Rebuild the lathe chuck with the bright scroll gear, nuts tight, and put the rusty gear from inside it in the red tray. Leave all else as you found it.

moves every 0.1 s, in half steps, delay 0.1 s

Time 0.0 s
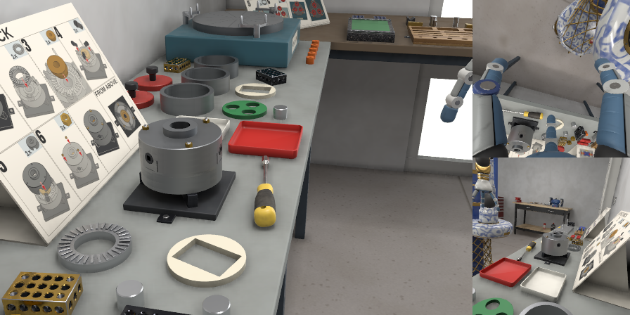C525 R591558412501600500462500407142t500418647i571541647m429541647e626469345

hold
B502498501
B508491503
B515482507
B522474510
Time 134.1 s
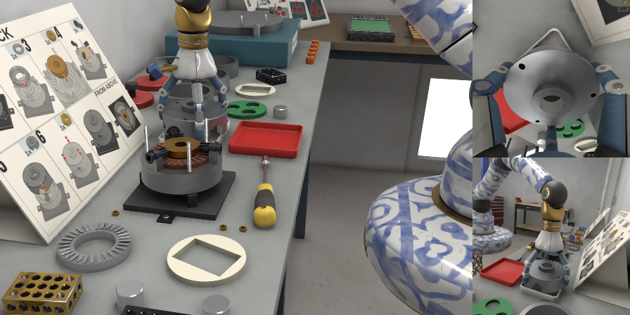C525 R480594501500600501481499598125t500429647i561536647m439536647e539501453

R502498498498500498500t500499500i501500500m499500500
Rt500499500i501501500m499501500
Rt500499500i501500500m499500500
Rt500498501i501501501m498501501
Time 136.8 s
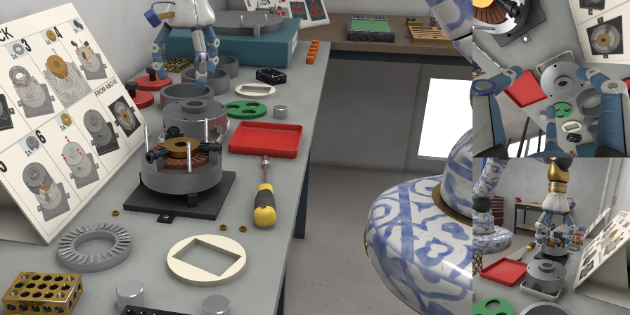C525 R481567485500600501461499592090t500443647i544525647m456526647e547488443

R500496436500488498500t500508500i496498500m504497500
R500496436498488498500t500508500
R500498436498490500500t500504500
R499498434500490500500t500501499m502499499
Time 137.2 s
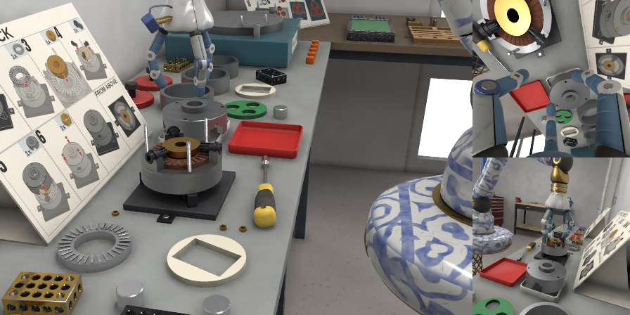C525 R480566471500600500452500588075t500453647i538522647m461522647e550484436

R499498434500488500500t500504499i494496498m507496498
R500500436498488500500t500502500i500499500m501500500
R500500436498488500500t500503500i497498500m503499500
R500506436500486498500t500500501i503502501m497502501
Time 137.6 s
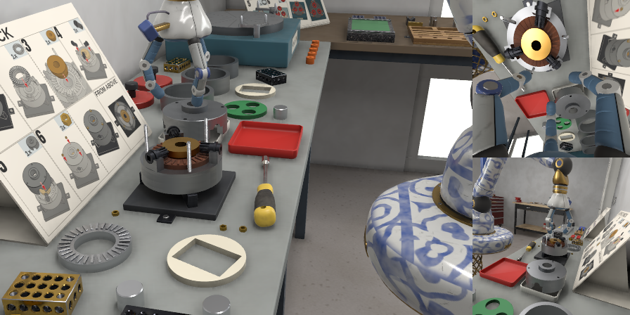C525 R480566456500600501445499584066t500457646i535520646m465520646e553480430

R500512440500486498500m498501500
R500522456498488500500
R501532470498490500500
R499538486
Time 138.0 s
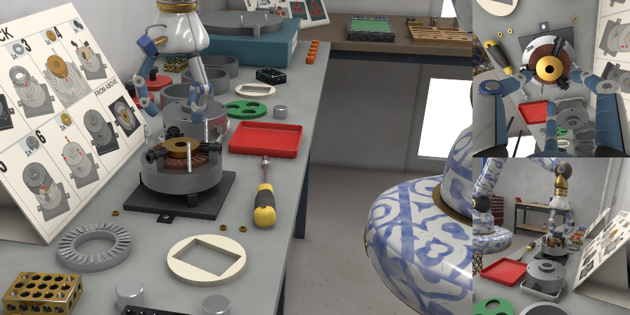C525 R480570443500600500436500577070t500457647i537522647m463521647e554480427

R500538496
R500538500
R502538500
R500530500
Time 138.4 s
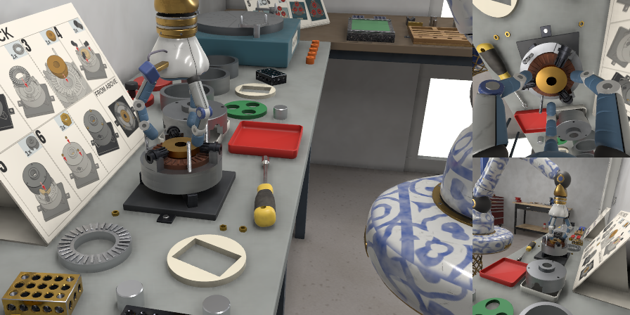C525 R480578442500600500435500576070t500457647i537522647m463521647e551481427

R500520500
R500510500
hold
Rt500500499
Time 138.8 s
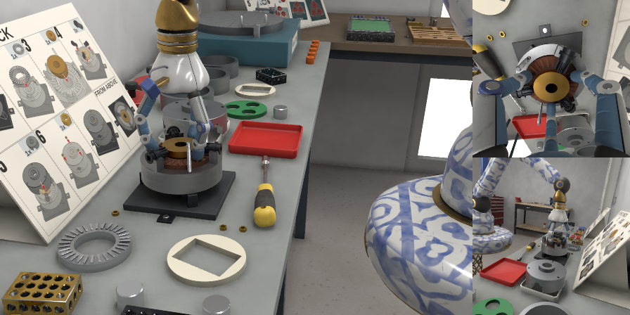C525 R480582442500600500435500576070t500457647i537522647m463521646e550482427

hold
hold
Ri500500499
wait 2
Rt500504500i496498500m504498500
hold
Rt500504500
R500502500t500504500i496498500m504498500
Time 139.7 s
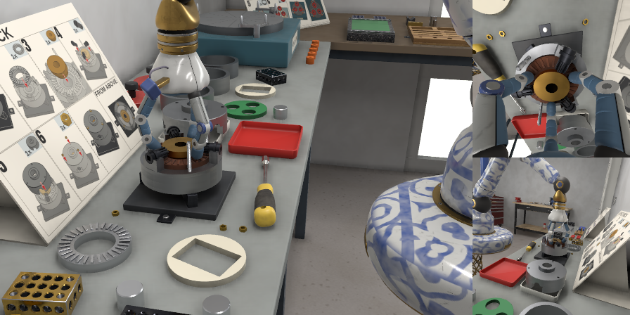C525 R480582442500600500435500576065t500460646i534520646m464521646e550482427

Rt500504500i496498500
Rt500504500m504498500
Rt500504500i501500500
Rt500499500m504498500
Rm504498500
hold
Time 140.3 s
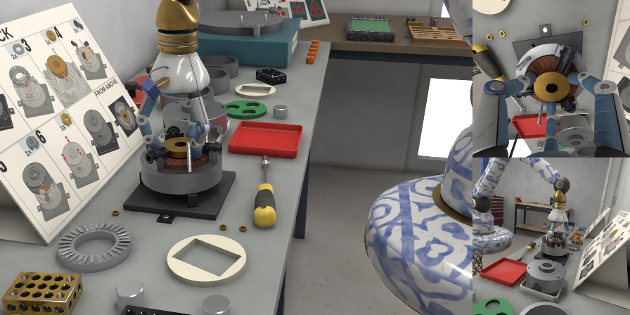C525 R480582442500600500435500576059t500464646i533519646m468519646e550482427

Rm503498500
Rm503498500
Rm503498500
Rm503498500
Rm500500501
Rt500508499i490495498m509495498
Rt500516495i480489493m519489492
Rt500522492i473484488m527484487
hold
Rt500520493
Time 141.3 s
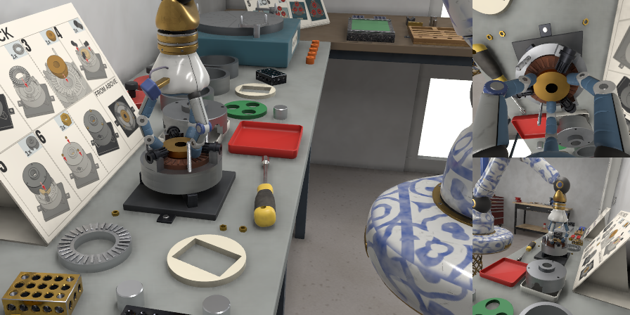C525 R480582442500600500435500576052t500466646i531518646m472516645e550482427

Ri475485489
R500496500
R500492500
R500486500
R500482500
R500474500
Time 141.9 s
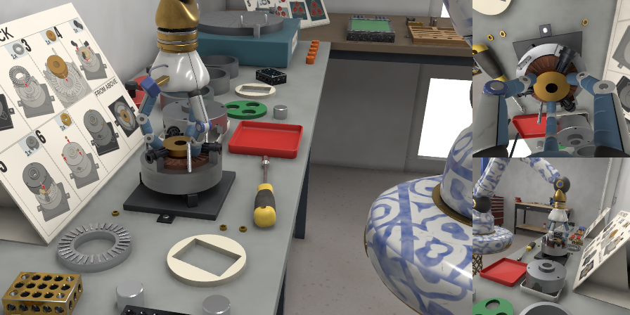C525 R480581442500600500435500576052t500466646i531517646m472516645e550482427

R500462500
R500452500
R502450502500494500500
R514450515500470500500
